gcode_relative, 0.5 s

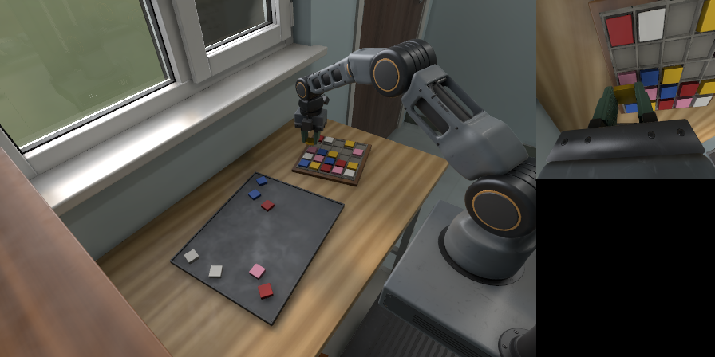R 617 -170 72, -1 0 -100, -95 -31 1, 29. Base. Camera 106 545 689, 54 -51 -67, -75 -66 -9

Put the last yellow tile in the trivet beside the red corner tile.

G91 G1 X4.8 Y-28.8 Z-15.4 A0.1 B-0.1 C-1.9 S24.4
